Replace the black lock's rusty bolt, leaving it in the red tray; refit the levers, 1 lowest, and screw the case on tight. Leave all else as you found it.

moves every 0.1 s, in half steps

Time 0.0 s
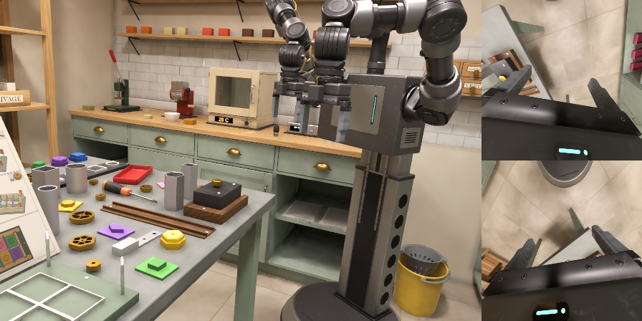C515 R544544571500600500557500418110e535441627 L552540466500600500557500418110e615464474

hold
R500496500 L500496500
R500486500e500486500 L500486500e500486500
R500474500e500472500 L500472500e500472500
R500460500e500460500 L501460502e500460500
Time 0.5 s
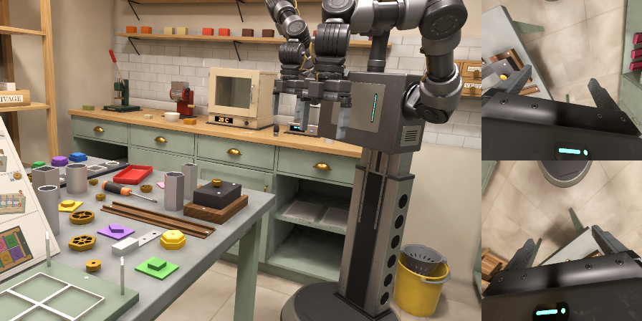C515 R544541571500600500557500418110e535438628 L552537466500600500557500418110e615461474

R501452502e502456504 L503452501e501456502
R501448502e502454506 L501448502e501454502
R500450500e502454504 L500448500e499454503
R500454500e500456500 L500454500e499456503
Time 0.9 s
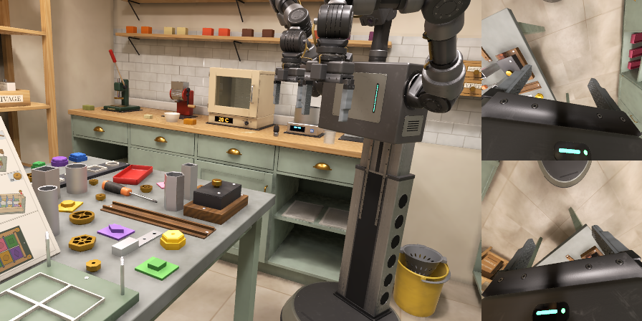C515 R544530571500600500557500418110e536429629 L552527466500600500557500418110e615452475

R500456500e500458500 L500458500e500456500
R500458500e500458500 L500458500e500458500
R500460500e499458498 L500460500e499458498
R500458500e499458498 L500458500e500458500
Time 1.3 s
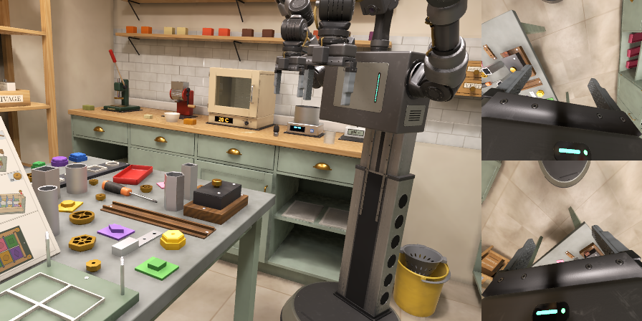C515 R544521571500600500557500418110e536420629 L552518466500600500557500418110e615443475

R500458500e500458500 L500458500e500458500
R500458500e500458500 L500458500e500458500
R501460502e499458498 L500460500e499458498
R503458501e500456500 L500458500e500458500
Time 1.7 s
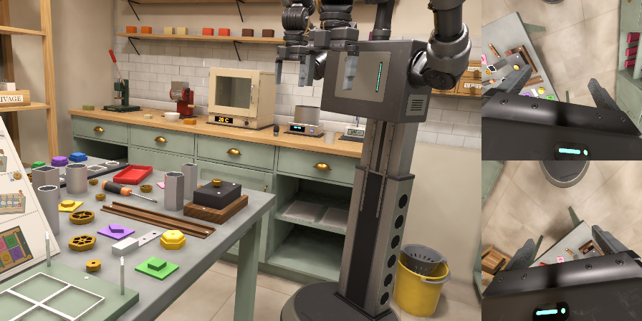C515 R544513571500600500557500418110e536411628 L552509466500600500557500418110e615434475

R500456500e500458500 L500456500e500458500
R500462500e498460496 L500462500e501460497
R500474500e494466492 L500474500e500468494
L500488500
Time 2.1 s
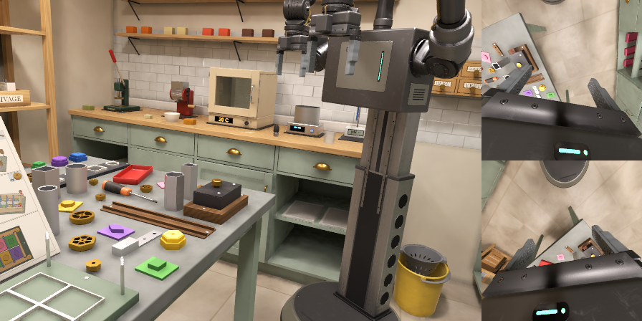C515 R544505571500600500557500418110e535403628 L552502466500600500557500418110e615426474

hold
hold
hold
hold
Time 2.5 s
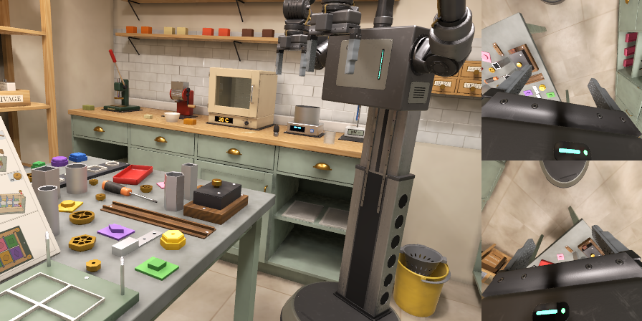C515 R544505571500600500557500418110e535403627 L552502466500600500557500418110e615425474

hold
B501500505
B502500514
B503500526
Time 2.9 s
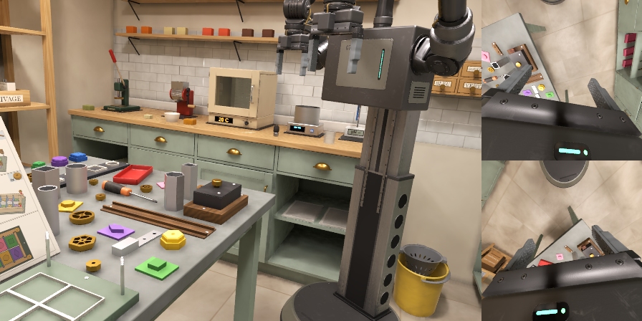C515 R544505570500600500558500419110e534403626 L554501465500600500558500419110e616425474

L503500497 B505500538
L505500496 B506500548
R504498494 L505500496 B508500557
B508501564
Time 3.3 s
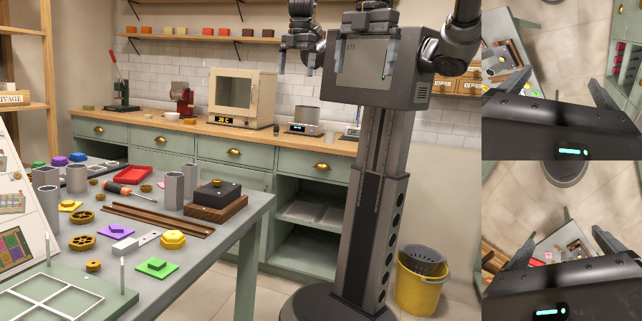C515 R547505556500600500569500427110e530403610 L571501453500600500569500427110e632425470

L502500499 B509501570
L502500499 B510501574
B511501578
B511501580
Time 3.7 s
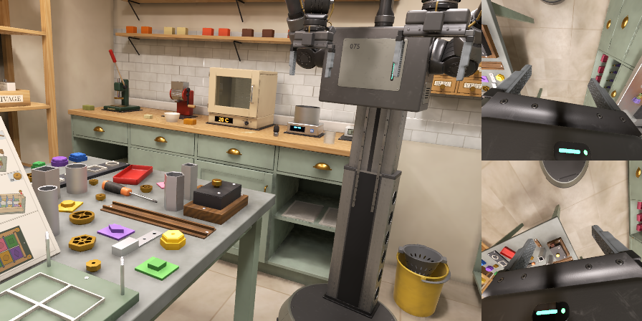C515 R556505534500600500583500444110e527402584 L602501439500600500583500444110e657425470

B510501579
B510501579
B510501574
L502498504 B510501569
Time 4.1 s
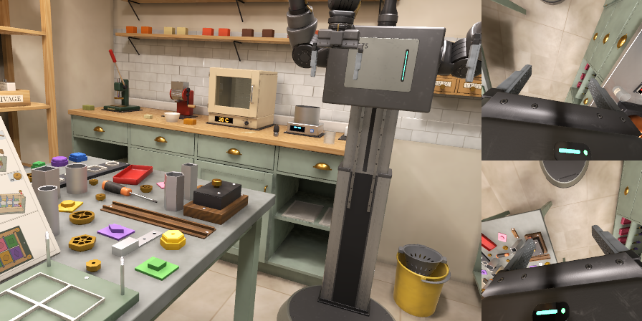C515 R570505514500600500594500465110e531402556 L637502432500600500594500465110e683425475

L499498503 B509501563
B507501557
B506500547
R499500503 B505500537
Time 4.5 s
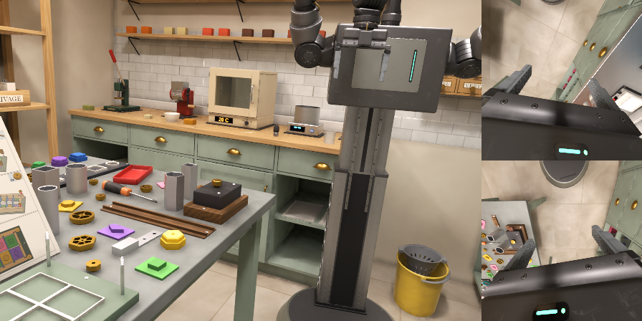C515 R583505502500600500598500481110e537402536 L663502433500600500598500481110e701425483

R497500503 L497498503 B504500527
B502500516
R494500502 L494500500 B502500505
B506500500
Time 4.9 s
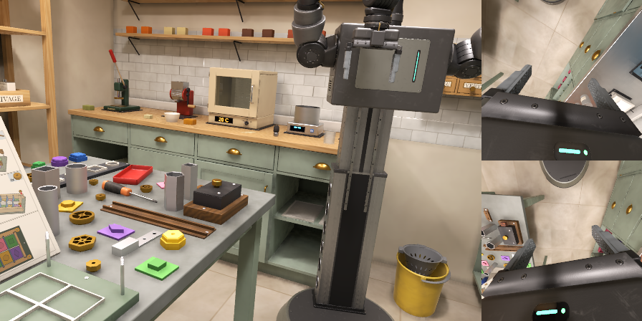C515 R588505499500600500599500486110e540403530 L671502434500600500599500487110e707425485

L496498500 B515500498
B525500498
B534500497
B542500496
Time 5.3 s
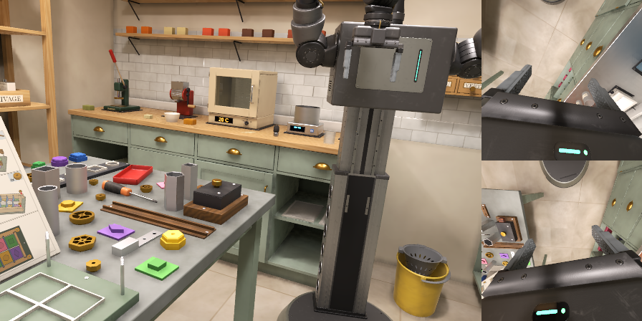C515 R586504491500600499599500486110e538402521 L669501425500600499599500486110e705425476

B549500496
B556500496
B561500495
B565500495
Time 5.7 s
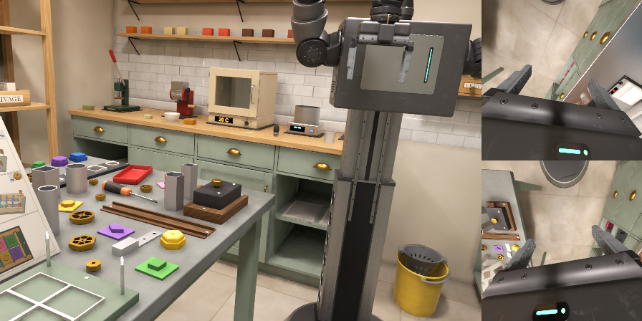C515 R581505467500600500599500485110e534403499 L664501401500600500599500485110e700425452

B567500495
B570500496
B570500495
B569500495
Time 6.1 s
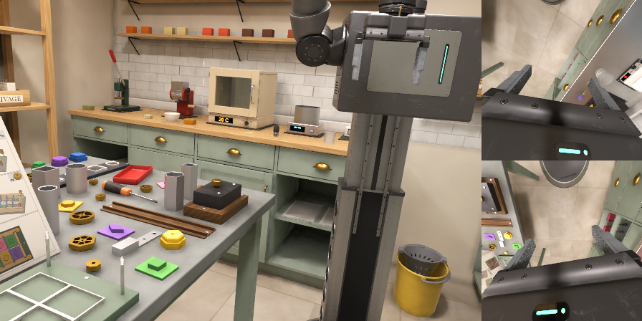C515 R576505438500600500599500484110e529403471 L657501371500600500599500484110e694425422

B567500495
B563500496
B558500496
B551500497
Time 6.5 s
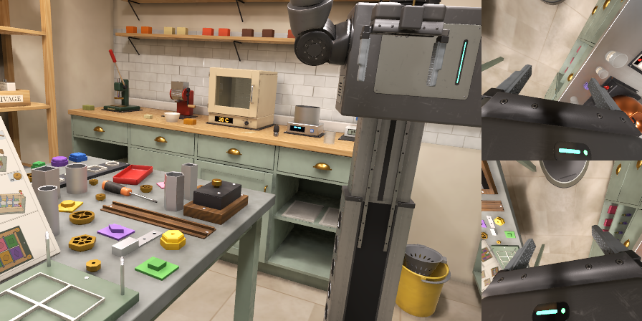C515 R570505412500600500598500483110e524403446 L651502344500600500599500483110e689425395

B546500497
B538500498
B529500498
B520500499
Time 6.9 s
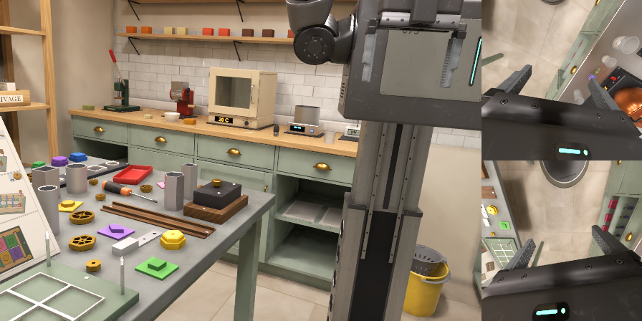C515 R567505395500600500598500482110e520403430 L647502327500600500598500482110e685425378

B510500499
B503500499
B502500494
B504500485
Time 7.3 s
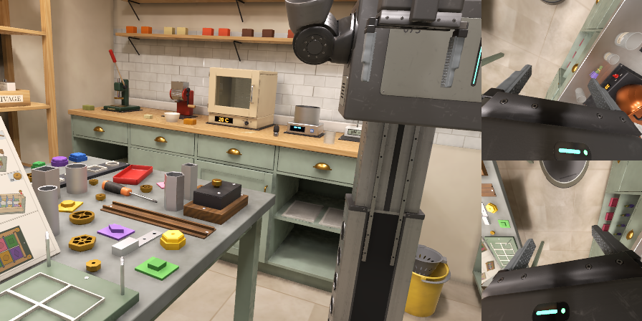C515 R565505394500600500598500481110e519403428 L645501324500600500598500481110e683425374

R499500498 B506500475
R495502493 B508499465
L493504494 B510499457
L493500499 B512499450
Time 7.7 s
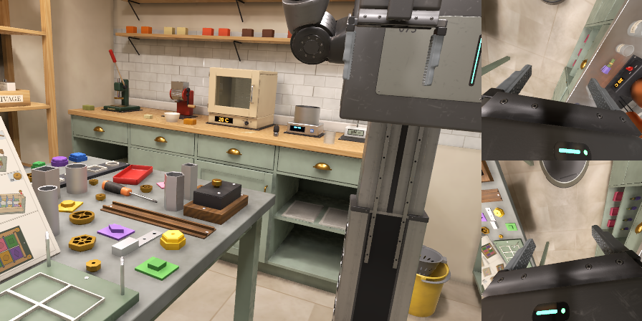C515 R557505395500600500596500471110e514402434 L629502318500600500596500472110e672425364

B514499443
B515499436
R499500503 B516499430
L496500500 B517499427
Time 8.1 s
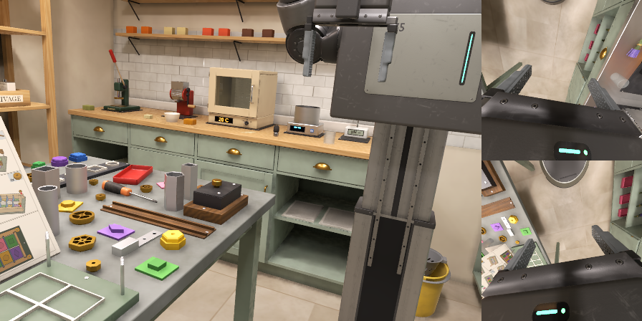C515 R540505401500600500589500454110e505402447 L597501312500600500589500454110e648425349

B519498422
L496500502 B520498420
B520498418
B520498418
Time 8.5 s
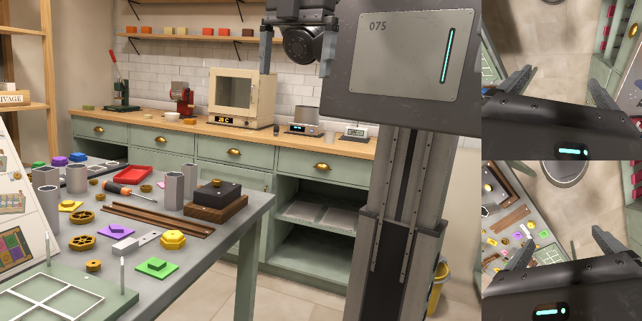C515 R521505412500600500576500434110e498402465 L554502312500600500576500435110e613425336

B519498417
B519498418
B519498421
B519498424
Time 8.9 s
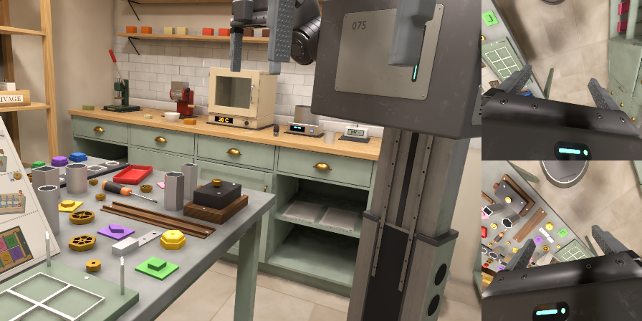C515 R505505429500600500557500418110e496402485 L513501324500600500557500418110e575425332

B517498429
B516498434
B515499438
L504498500 B513499445
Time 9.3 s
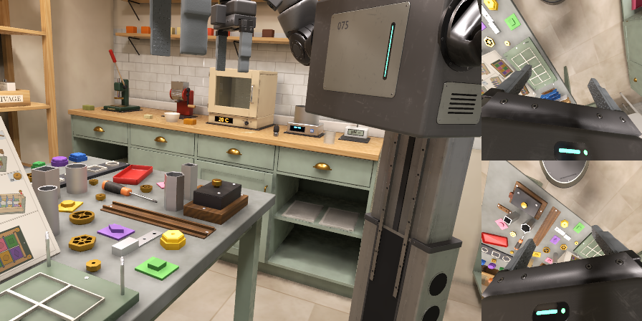C515 R495505444500600500539500408110e497402502 L481502340500600500540500408110e544425336

B511499451
B509499459
L504500498 B508499467
B505499476
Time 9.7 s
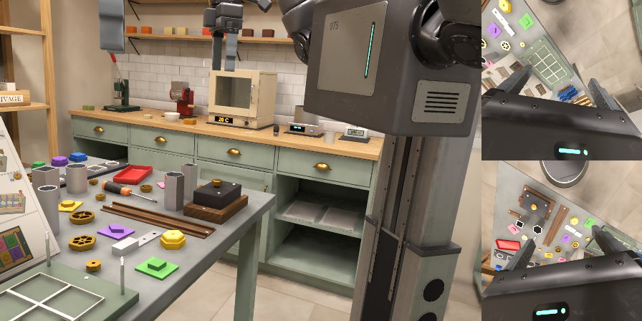C515 R490505455500600500528500404110e500402512 L464502353500600500528500404110e526425341

R503498497 B503499484
R502498495 L505498496
hold
R502500499
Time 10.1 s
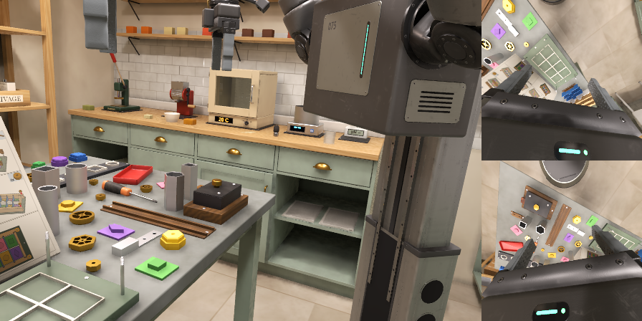C515 R490505457500600500525500403110e501402513 L461501356500600500525500403110e522425342

hold
hold
hold
R493504505500514500460e484512509 L504500498500508500460 B500500500
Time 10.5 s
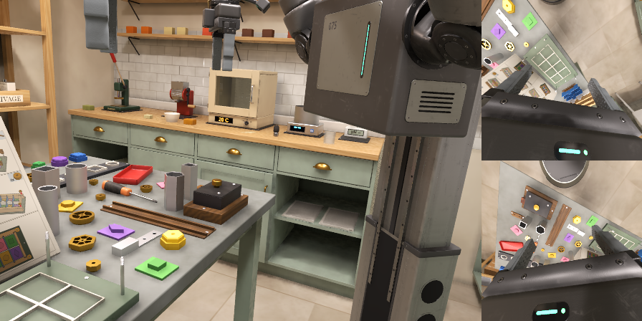C515 R490505457500600500525500403110e501403514 L461501356500600500525500403110e522425342

R489510509500534500460e469522515 L509500496500518500460
R478518515500562500460 L516502491500534500460
R466526523500586500466 L521504489500550500464
R459532528500602500500 L528506484500564500500
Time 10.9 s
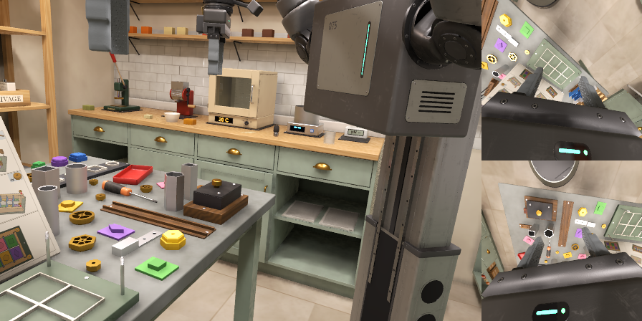C515 R485508460500600500484500401070e494407517 L464502354500600500502500400070e525424340

R458534528500608500500e473526518 L532504483500572500500
R458534528500612500500e472528520 L534504482500578500500
R458532530501612502500e458542528 L536506483500580500500
R458532530501612502500e458544530 L535506481500580500500e530496473
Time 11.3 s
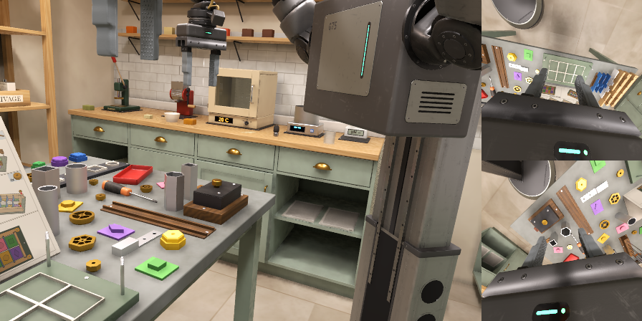C515 R477515466500600500419500441062e487414521 L471503351500600500450500413055e532422335

R457534531500614500500e468540526 L534506482500580500500e527500471
R456534529500612500500e465548530 L534506482500578500500
R456532529501610502500e463552530 L535506481500578500500e527504471
R458534530501612502500e470546527 L535506481499580498500e526508470
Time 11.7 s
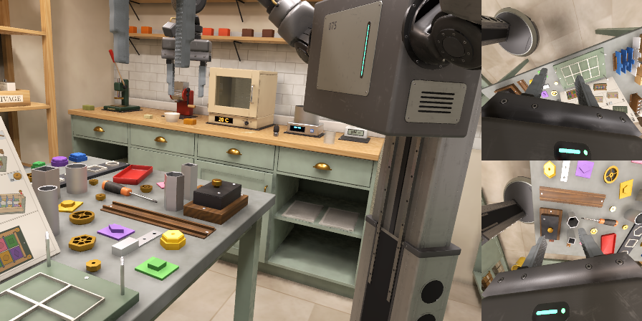C515 R467522473500600500402500518062e479424528 L478504347499600500411500454055e538422329

R458534530500612500500e479536522 L534504482500580500500e527502476
R458534530500612500500 L534504482500578500500
R458532530500612500500e475552528 L536506483500578500500e529502475
R458534530501612502500e475556528 L536506483500580500500e527510471
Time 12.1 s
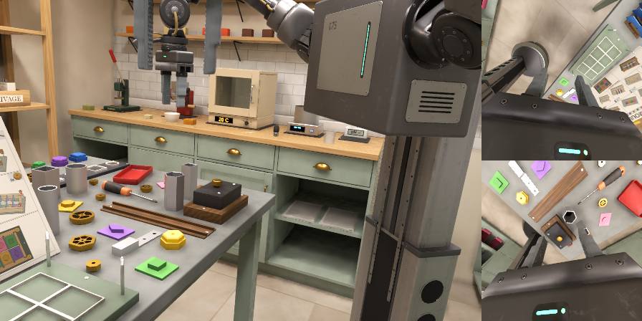C515 R458529479500600500445500584062e475433533 L485506343500600500400500509055e544422324

R456534529501612502500e479548524 L534506482500580500500
R456534529500612500500e485540517 L534506482500580500500
R458532528500612500500e487536516 L535504481500580500500
R458534530500614500500e487538516 L535504481500580500500e530506479
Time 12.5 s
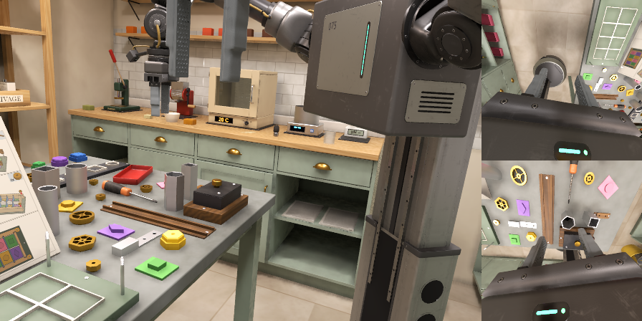C515 R449536485501600500522500598062e471442537 L492507339500600500421499562055e551423319

R458534530501612502500e488538513 L535506481500580500500e527518471
R458534530500612500500e488538513 L534506482500578500500e528518473
R458534528500612500500e489538511 L534506482500576500500
R456532529500612500500e489538511 L530506483500570500500
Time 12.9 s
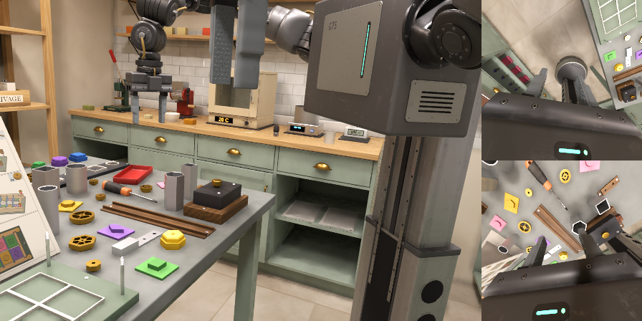C515 R440544491500600500586500551062e469450540 L499508335500600501467499594055e557426314

R458532530500610500500e490538508 L525504487498560501500
R458532530501612502500 L518502492498542501500
R458534530501612502500 L513502495499526498500
R456534529500612500500 L506500498499514498500
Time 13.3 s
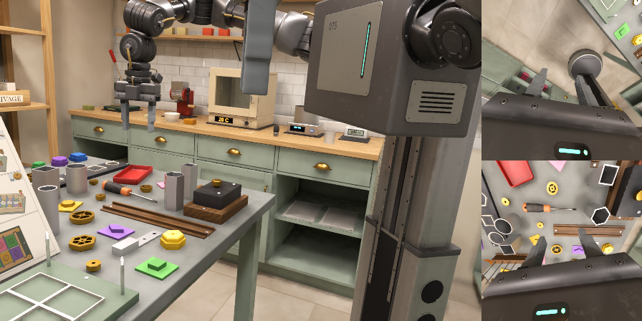C515 R432550497500600500596500473062e467459542 L504509333500600500499500600055e561426312

R456534529500612500500e492528497
R456534529500612500500e491530495 L500500500500500500500
R458532528500610500500e491534495
R460534529500610500500e491540495
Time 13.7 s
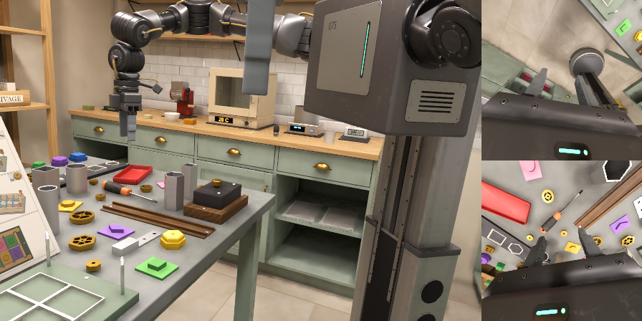C515 R422558503501600500547499412062e465466541 L504509333500600500501500600055e561426312

R458534530501610502500e492540492
R459538528501604502500e492544490
R463546526500594500500
R475560517500566500500
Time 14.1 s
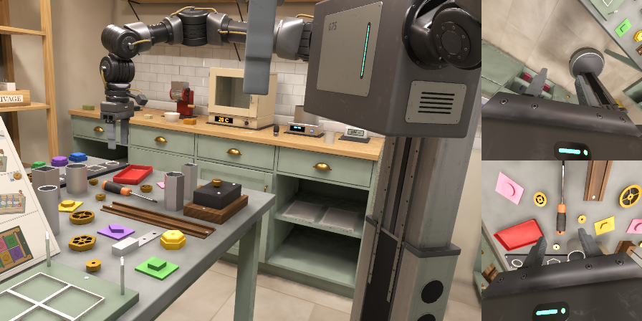C515 R414566509500600500475500403062e463475539 L504509333500600500501500600055e561426312

R487574510500540500500
R493564505501518502500
R498544501
R500522500
